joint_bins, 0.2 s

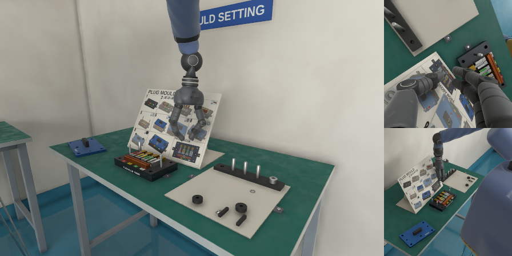R joints 105 29 -121 97 -69 16 -7, 775 -172 902, -11 -2 -99, -95 30 10, 17, tips 0 -21 177, 15 19 178, -15 19 178. Torso joints 709. Base. Camera 378 -854 1136, 51 82 -26, 85 -53 -1

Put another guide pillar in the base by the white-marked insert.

130 131 117 115 132 130 76 29 128 128 128 128 128 128 128 128 128 128 128 128 128
